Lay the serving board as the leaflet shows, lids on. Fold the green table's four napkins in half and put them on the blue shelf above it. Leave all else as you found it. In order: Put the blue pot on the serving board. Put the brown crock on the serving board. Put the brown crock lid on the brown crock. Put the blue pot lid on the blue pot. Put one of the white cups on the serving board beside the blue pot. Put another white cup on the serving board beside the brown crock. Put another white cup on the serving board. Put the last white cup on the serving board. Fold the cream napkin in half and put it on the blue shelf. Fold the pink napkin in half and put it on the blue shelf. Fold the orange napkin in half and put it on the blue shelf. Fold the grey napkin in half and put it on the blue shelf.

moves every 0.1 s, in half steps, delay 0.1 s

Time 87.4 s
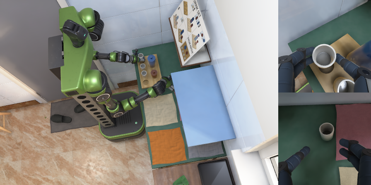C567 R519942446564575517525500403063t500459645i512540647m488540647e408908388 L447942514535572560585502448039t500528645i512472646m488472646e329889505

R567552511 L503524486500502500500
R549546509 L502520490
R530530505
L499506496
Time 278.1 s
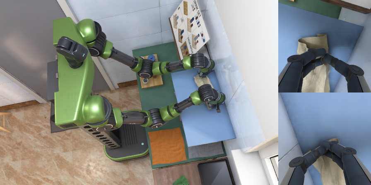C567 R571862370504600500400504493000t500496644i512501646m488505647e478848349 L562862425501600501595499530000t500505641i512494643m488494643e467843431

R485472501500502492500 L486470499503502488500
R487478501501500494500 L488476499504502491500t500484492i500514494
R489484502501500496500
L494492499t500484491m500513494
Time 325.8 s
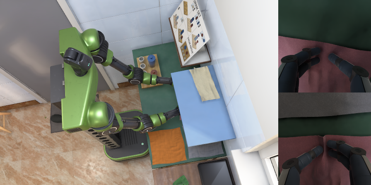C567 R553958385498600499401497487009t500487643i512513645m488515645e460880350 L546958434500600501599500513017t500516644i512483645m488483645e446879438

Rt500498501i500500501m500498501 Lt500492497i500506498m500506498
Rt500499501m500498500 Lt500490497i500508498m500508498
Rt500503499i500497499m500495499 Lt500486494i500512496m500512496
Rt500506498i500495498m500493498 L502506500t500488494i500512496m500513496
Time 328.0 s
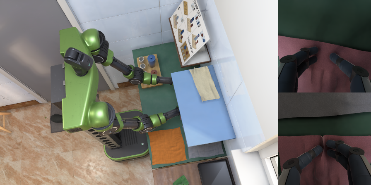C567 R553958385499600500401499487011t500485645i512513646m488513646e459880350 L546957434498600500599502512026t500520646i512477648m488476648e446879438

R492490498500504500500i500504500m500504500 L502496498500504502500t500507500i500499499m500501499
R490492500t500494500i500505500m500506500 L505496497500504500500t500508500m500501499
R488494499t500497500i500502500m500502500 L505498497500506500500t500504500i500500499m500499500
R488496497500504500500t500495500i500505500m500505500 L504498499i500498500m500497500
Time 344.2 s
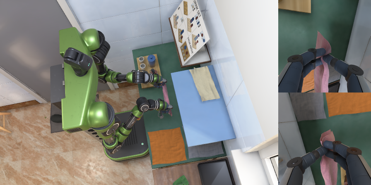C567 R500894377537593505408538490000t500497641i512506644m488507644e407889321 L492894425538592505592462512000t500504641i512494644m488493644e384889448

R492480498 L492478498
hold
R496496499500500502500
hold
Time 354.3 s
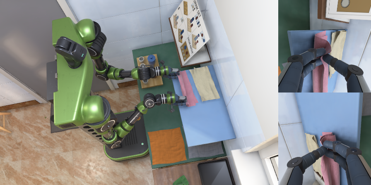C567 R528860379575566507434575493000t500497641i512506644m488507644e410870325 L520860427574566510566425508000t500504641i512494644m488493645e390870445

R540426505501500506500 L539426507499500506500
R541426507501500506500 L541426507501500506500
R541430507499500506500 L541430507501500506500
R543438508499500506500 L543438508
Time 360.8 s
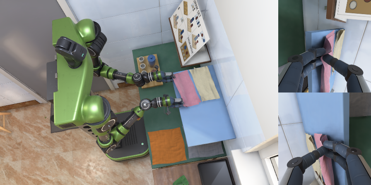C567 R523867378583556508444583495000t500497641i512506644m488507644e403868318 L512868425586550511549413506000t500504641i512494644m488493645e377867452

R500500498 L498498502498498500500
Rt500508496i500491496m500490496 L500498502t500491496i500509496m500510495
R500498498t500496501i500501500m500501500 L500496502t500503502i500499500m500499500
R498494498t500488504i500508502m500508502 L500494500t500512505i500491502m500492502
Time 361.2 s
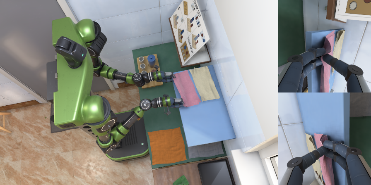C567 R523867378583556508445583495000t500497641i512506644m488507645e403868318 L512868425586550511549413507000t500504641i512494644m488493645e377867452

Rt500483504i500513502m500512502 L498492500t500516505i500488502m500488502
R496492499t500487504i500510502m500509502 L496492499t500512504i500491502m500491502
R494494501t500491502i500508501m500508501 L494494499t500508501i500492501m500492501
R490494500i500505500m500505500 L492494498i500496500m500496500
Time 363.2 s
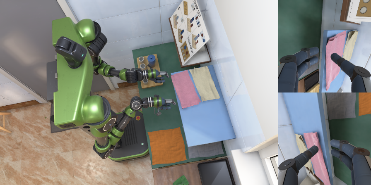C567 R506864375571570507430571494026t500478646i512521646m488521646e399866310 L498864423570571509570429510026t500522646i512479647m488479647e375866455

L508494502502496502500t500499500m500501500
L522490503501492504500
L542482505501484506500t500496499i500503499m500504499
L558476507500478508500t500497500i500503500m500503500
L572470508502472511500t500495498i500504499m500504499
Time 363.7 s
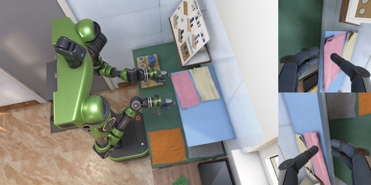C567 R505864375571570507430571494026t500478646i512521646m488521646e399866310 L500863423568572511571431512024t500521645i512480646m488480647e379868453

L582468510501468515500t500489496i500508498m500509497
L587474513498466516500t500499500i500501500m500501500
L588480518497466516500t500495499i500504499m500504499
L587488521495466515500t500504503i500499502m500498502
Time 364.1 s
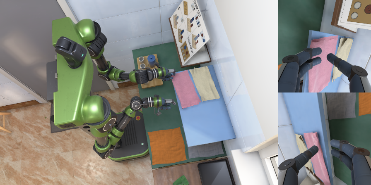C567 R506864375571570507430571494026t500478646i512521646m488521646e399866310 L512859425561576522573435523010t500513643i512486645m488487645e398871442

L587492523495466515500t500499500i500502500m500502500
L587494523493466515500t500503502i500500501m500499501
L587494523493466515500t500497499i500502499m500502499
L589494524493466515500t500502501i500499501m500499501
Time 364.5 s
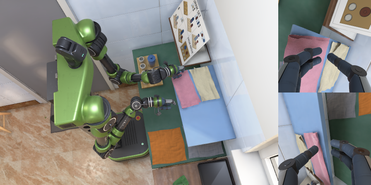C567 R506864375571570507430571494026t500478646i512521646m488521646e399866310 L525858429550582529572442538011t500514645i512486646m488487646e418869434

L589496524495466515500t500497499i500502499m500502499
L589498524495468515500t500500501i500501501m500500501
L589502524495472513500t500496499i500503499m500503499
L589510526496478509500t500492497i500506498m500506498
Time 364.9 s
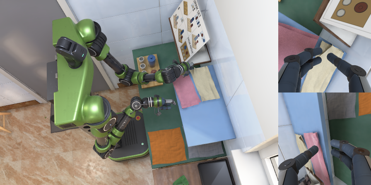C567 R506864375571570507430571494026t500478646i512521646m488521646e399866310 L539858432537586534569450553009t500513645i512487646m488487646e437863428

L589520526497486505500t500501500i500500501m500500501
L578532526i500498501m500498501
L563540522
L539542517
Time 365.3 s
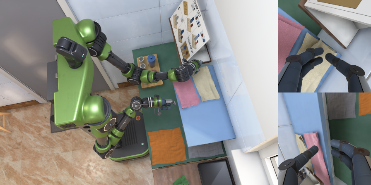C567 R506864375571571507430571494026t500478646i512521646m488521646e399866310 L553860436529589536565454560006t500512644i512489646m488489646e450856427

L520540511t500501501
L507528506
hold
hold
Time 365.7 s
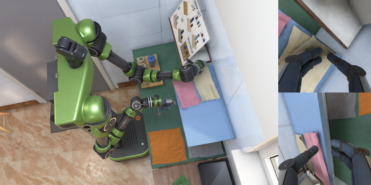C567 R506864375571570507430571494026t500478646i512521646m488521646e399866310 L558867438529589536565454561010t500514645i512487647m488487647e452855428

hold
hold
L494500501
L491500502
L487500503
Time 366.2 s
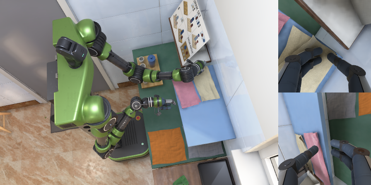C567 R506864375571571507430571494026t500478646i512521646m488521646e399866310 L558868438529589536565454561010t500514646i512487647m488487647e451855428

L483500502
L479500503498500502500
L477500503
L476500505
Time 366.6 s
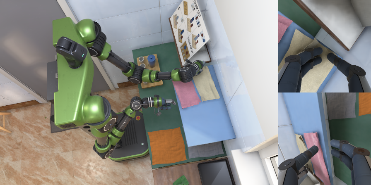C567 R506864375571570507430571494026t500478646i512521646m488521646e399866310 L556868439529589536565454561010t500514646i512487647m488487647e450856428

L476500505
L476502505
L477502503
L481500502
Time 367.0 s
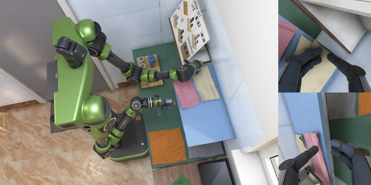C567 R506864375571571507430571494026t500478646i512521646m488521646e399866310 L553868439529589535565455561010t500514646i512487647m488487647e448858429

L485500501
hold
L494500501
hold
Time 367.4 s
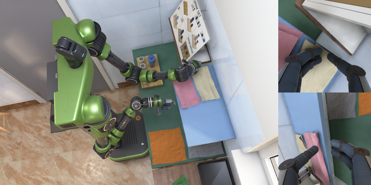C567 R506864375571570507430571494026t500478646i512521646m488521646e399866310 L551868439529589535565455561010t500514646i512487647m488487647e446859429

hold
L493498503
L491500504
L489500504502502498500
L489500504
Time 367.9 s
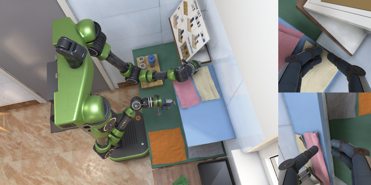C567 R506864375571570507430571494026t500478646i512521646m488521646e399866310 L550869440529589535565455561010t500514646i512487647m488487647e445859429

hold
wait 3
L498500502
L498502502
L498504502
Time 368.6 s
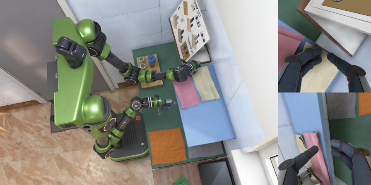C567 R506864375571571507430571494026t500478646i512521646m488521646e399866310 L549869440530589535566454560010t500514646i512487647m488487646e444860430

L498504502
L498506502
hold
Lm500498501
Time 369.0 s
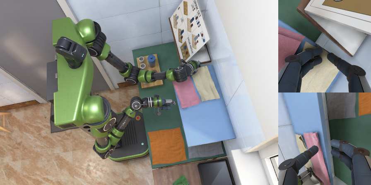C567 R506864375571570507430571494026t500478646i512521646m488521646e399866310 L549869440530589535566454560009t500514646i512488646m488489646e444860430

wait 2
Lm500496502
Li500498501
hold
Lm500495502
hold
Li500498501
Lm500494502
hold
L498496502m500494503
L496484501500498500500i500497502m500493503
L490468498500500500500t500501500i500496501m500492503
L479454491500504500500i500498500
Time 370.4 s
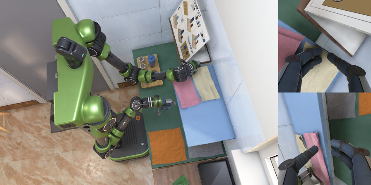C567 R506864375571570507430571494026t500478646i512521646m488521646e399866310 L549869440530589535566454560010t500514646i512487647m488487647e444860430

L461448483500512498500t500504500i500497499m500496499
L438450474501520496500i500498499m500500498
L419458468502528492500t500506500i500496500m500499498
L408466463502534492500
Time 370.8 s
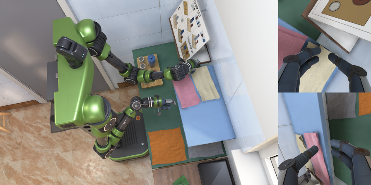C567 R506864375571571507430571494026t500478646i512521646m488521646e399866310 L545862438532588534568454557018t500517646i512483647m488481648e442861429

L402476462502536492500t500505500i500495500m500496500
L398486463502538492500m500497500
L393496464500538492500t500505500i500495500m500495500
L393502466500538492500
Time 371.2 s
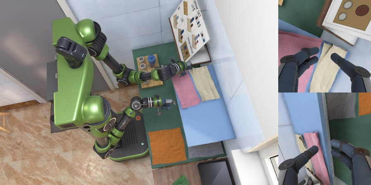C567 R506864375571570507430571494026t500478646i512521646m488521646e399866310 L531858432541587528575450543027t500523646i512479647m488479647e428866432

L391504466500536492500t500505500i500495500m500495500
L391506466500536492500
L395506466500536492500t500504500i500495500m500496500
L400506470500534492500i500497500
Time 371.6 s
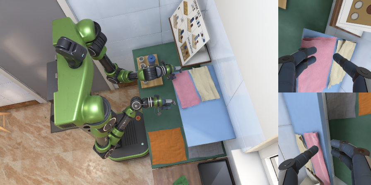C567 R506864375571571507430571494026t500478646i512521646m488521646e399866310 L515858426550584519580446528037t500528646i512474647m488474647e409870438

L414506473499530494500t500503500i500497500m500497500
L429504478499524496500
L450502485498518498500
hold
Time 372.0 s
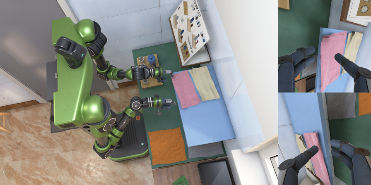C567 R506864375571570507430571494026t500478646i512521646m488521646e399866310 L502859421556582511581443515044t500531646i512471647m488471647e392870446

L486500497
hold
hold
L498500500
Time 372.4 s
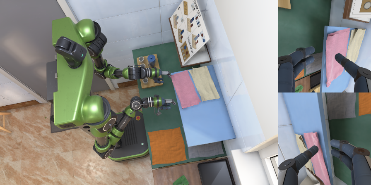C567 R506864375571570507430571494026t500478646i512521646m488521646e399866310 L498859420557582508581443511044t500531646i512470647m488470647e388870448

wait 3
L498500500
hold
hold
L498500500 B500497500
B499490500
B499478500
R499500494500500500500 B498466500
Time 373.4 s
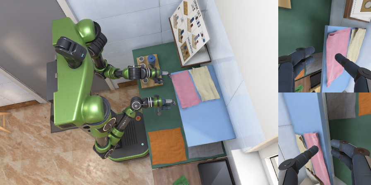C567 R506864374571570507430571493026t500478646i512521646m488521646e399866308 L498859419556582507581443511044t500531646i512470647m488470647e388870447

B498454500
L501498486 B497446500
B497439499
B497436499
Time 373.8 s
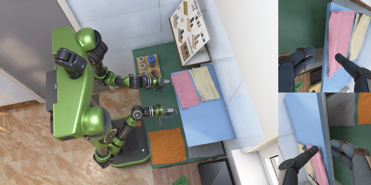C567 R508864357571571506430571493026t500478646i512521646m488521646e401866291 L500859402556582507581443511044t500531646i512470647m488470647e391870430

B497434500
B497435500
B497438500
B497444499
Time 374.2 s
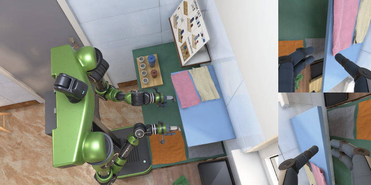C567 R511864330571571507430571493026t500478646i512521646m488521646e404866265 L504859375556582508581443511044t500531646i512470647m488470647e393870403

B497451500
B498460500
B499470500
B499482499
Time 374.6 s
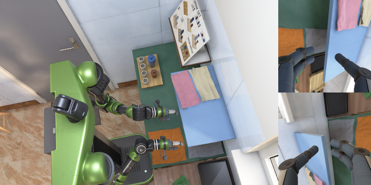C567 R513864309571570507430571494026t500478646i512521646m488521646e407866245 L506859354556582508581443511044t500531646i512470647m488470647e396870383

hold
hold
hold
hold
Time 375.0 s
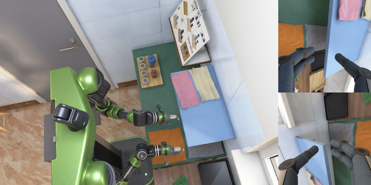C567 R514864304571571507430571494026t500478646i512521646m488521646e408866240 L506859349556582508582443511044t500531646i512470647m488470647e396870378

hold
hold
hold
hold
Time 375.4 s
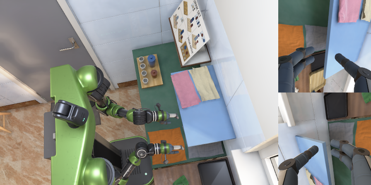C567 R514864305571571506430571494026t500478646i512521646m488521646e407866240 L506859350557582507581443511044t500531646i512470647m488470647e396870378

hold
hold
hold
hold
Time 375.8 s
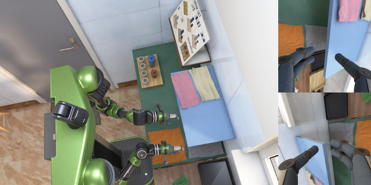C567 R514864305571571506430571494026t500478646i512521646m488521646e407866240 L506859350556582507581443511044t500531646i512470647m488470647e396870378

hold
R494512499499500506500t500499500i500502500m500502500 L494514501499500504500
R490526500499500512500t500496500i500504500m500504500 L487532503498500508500t500501500i500499500m500499500
R481546502497498522500m500504500 L480558506499500514500
